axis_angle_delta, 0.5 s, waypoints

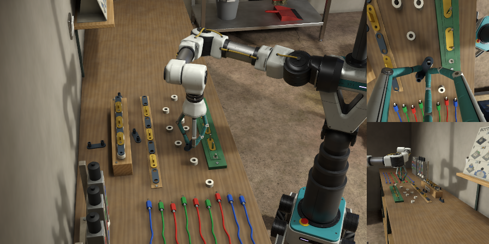R 377 -495 95, 1 0 -100, 14 99 0, 9, tips 0 -23 199, 5 3 199, -4 3 199. Base. Camera 1574 -45 1185, -73 -30 -61, -38 93 0

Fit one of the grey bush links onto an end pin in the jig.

position: -5.4 5.7 -1.2; rotation: 0.00 0.02 1.00 29.3; gripper: 1.3; thumb: 0.0 1.3 -0.4; index: -1.7 -1.0 -0.8; middle: 1.7 -1.1 -0.8
